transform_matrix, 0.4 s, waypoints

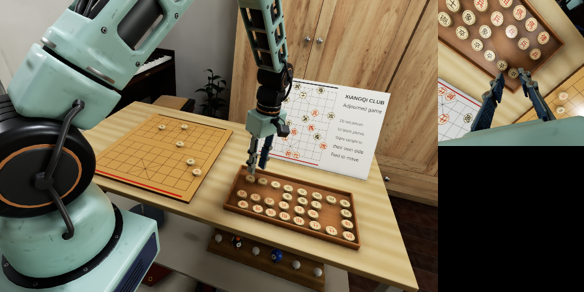R 491 -208 851, 0 1 -100, -82 58 0, 36. Base. Camera -115 -260 1306, 80 23 -55, 32 -95 6
matrix: -0.576 -0.817 -0.001 0.491 -0.817 0.576 0.007 -0.208 -0.005 0.005 -1.000 0.851; gripper: 0.036
base: 0.000 0.000 0.000

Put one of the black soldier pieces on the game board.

matrix: -0.560 -0.828 -0.001 0.498 -0.828 0.560 -0.002 -0.236 0.002 0.000 -1.000 0.823
